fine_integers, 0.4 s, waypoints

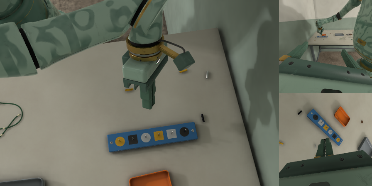R 380 -576 80, -10 -52 -85, -61 -64 46, 4. L 358 108 234, -7 -99 -8, -96 9 -26, 110. Camera 325 -744 658, 7 31 -95, 96 -27 -2
37952,-57614,7972,24357,-8786,1148,400,35835,10805,23359,10627,-14917,12998,11000

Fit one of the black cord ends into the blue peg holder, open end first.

42833,-62617,7813,20666,-12527,8742,19,35834,10793,23357,10627,-14921,13001,11000
